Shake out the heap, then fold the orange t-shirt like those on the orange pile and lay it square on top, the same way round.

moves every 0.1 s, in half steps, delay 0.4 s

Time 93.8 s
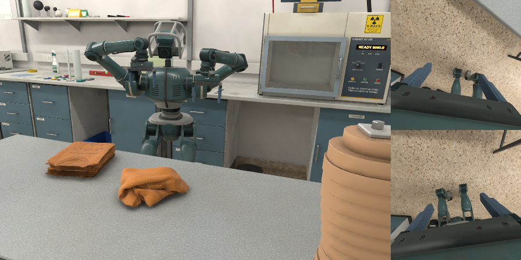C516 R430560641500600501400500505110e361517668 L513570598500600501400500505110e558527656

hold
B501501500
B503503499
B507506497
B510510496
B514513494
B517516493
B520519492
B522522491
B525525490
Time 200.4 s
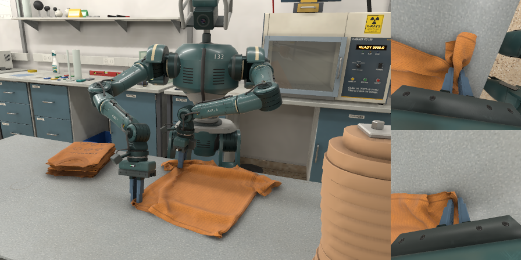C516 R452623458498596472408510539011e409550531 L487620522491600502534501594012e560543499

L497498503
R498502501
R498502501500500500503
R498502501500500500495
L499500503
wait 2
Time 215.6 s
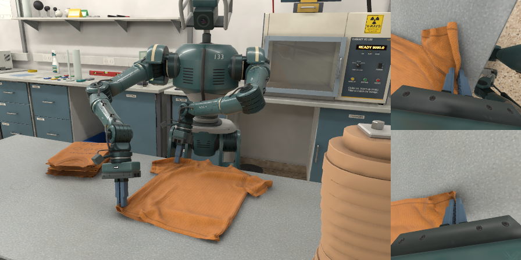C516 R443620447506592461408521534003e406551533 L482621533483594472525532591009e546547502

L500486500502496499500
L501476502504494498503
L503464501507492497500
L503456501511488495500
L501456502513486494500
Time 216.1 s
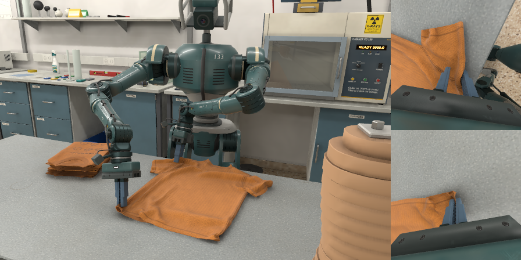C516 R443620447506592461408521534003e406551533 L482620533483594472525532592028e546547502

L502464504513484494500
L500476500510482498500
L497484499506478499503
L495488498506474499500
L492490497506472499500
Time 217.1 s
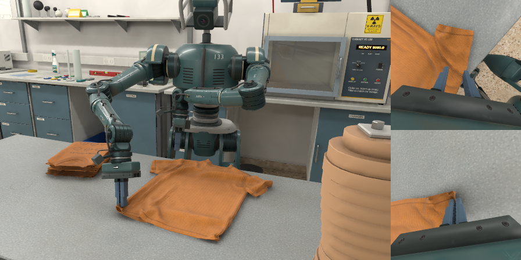C516 R443620447506592461408521534003e406551533 L481606533494598483495516598034e547544501

L480492494507466501500
L480494494507466501500
L480496494509466500500
L480496494509466500500
L481496495507468501500
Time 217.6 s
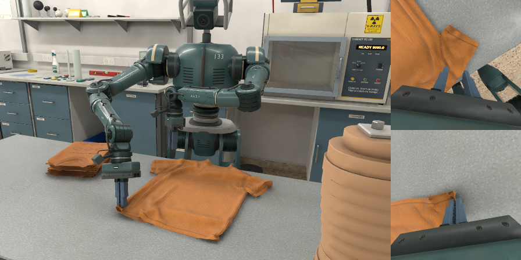C516 R443620447506592461408521534003e406551533 L477604532499599489465510593034e544546503

L482496495504470500500
L482496495504474500500
L484496494506476499500
L487496495505480502500
L490498498504484500500
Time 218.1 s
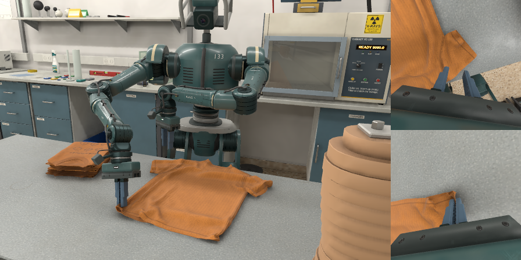C516 R443620447506592461408521534003e406551533 L472603531500600496439503579034e541548504

L493498499503488501500
hold
L497500499500498500500
hold
hold
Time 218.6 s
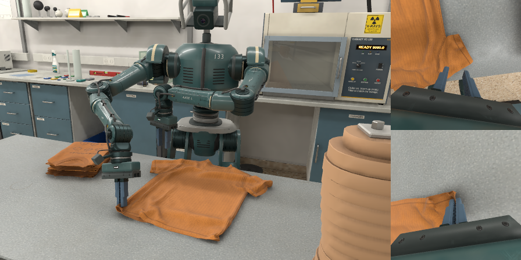C516 R443620447506592461408521534003e406551533 L468602530501600500425500566034e539550506

L497506497500492500500
L494510496499482498500
L491516495498476496500
L489518494498470496500e484502507
L486522493498466496500
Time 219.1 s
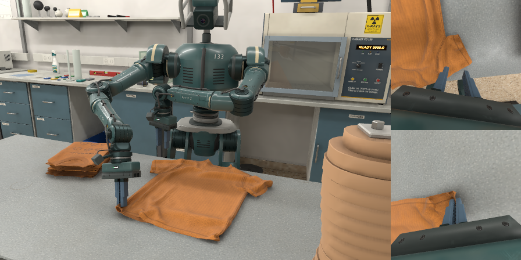C516 R443620447506592461408521534003e406551533 L468602529500600500423500564034e539550506

L485524491498462496500
L485526491498462496500
L485526491498462496500
L485526491498462496500
L486526493498464496500
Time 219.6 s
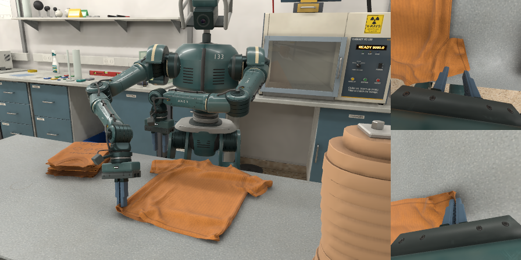C516 R443620447506592461408521534003e406551533 L465607528504600500409503542034e535551508

L488526492498468496500
L489526494499474498500
L491524495499482498500
L495522498499488498500
L498520501
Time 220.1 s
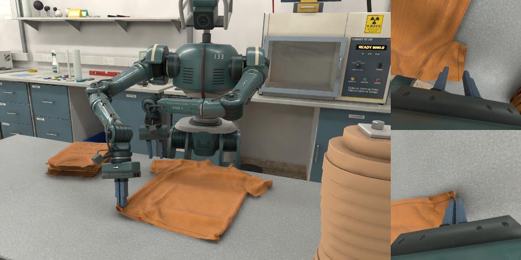C516 R443620447506592461408521534003e406551533 L461614526508600500401508509034e531556512

L500520500
L499520498
L499520498
L500516500
L500512500
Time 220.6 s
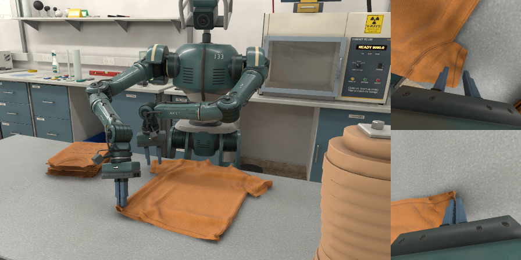C516 R443620447506592461408521534003e406551533 L459620525509600500400509497034e528559515

L500508500
hold
hold
L500508500500500500494
hold
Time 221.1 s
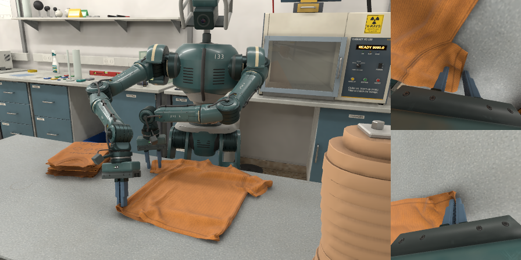C516 R443620447506592461408521534003e406551533 L459623525509600500400509497033e528560516

hold
hold
L504508500501500497493
hold
hold
hold
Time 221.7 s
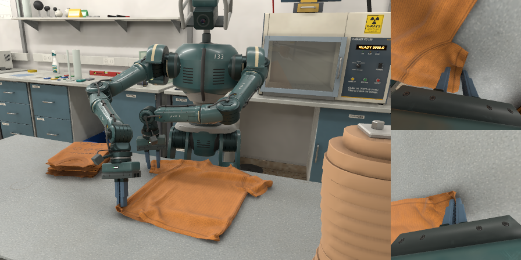C516 R443620447506592461408521534003e406551533 L459623525508600500400508497028e529560516

L504506500499500498493
hold
L502506499500498500497
hold
L502508499500500500497
hold
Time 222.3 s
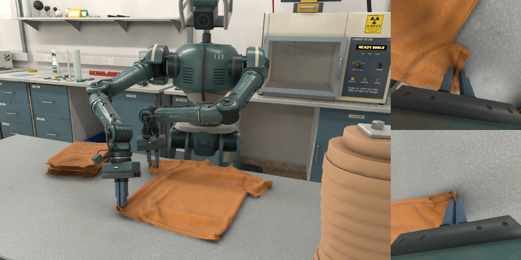C516 R443620447506592461408521534003e406551533 L459623525508600500400508497014e528560516

hold
hold
hold
hold
hold
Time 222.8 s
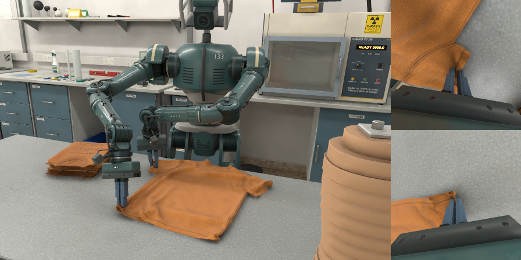C516 R443620447506592461408521534003e406551533 L459623525508600500400508497009e529560516

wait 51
R502496499501500502500 L505492498501504502500
R501490497502500504500 L511478495502510505500e520486480
R505484496501502508500 L515460494504514509495
R505482496500502509500 L516450493504516509500
R507482497500502511500 L518448492504518509500
R509484496502502510500 L522454490506518508500
R513484494501502508500 L527458486506518508500
R512486493501502508500 L533462486504516509500
R515488494501502508500 L537466484504516509500
